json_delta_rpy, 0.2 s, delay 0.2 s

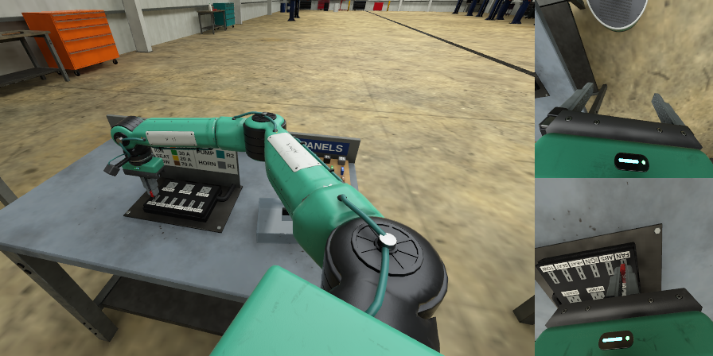R 723 -378 75, 0 0 -100, 94 34 0, 7. L 479 147 372, 0 0 -100, 0 100 0, 110. Base. Head -58 37. Camera 102 -75 575, 42 -68 -61, -85 -53 0

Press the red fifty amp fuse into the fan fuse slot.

{"right": {"position": {"x": 0.1, "y": 0.5, "z": -10.0}, "grip": 0.00}}
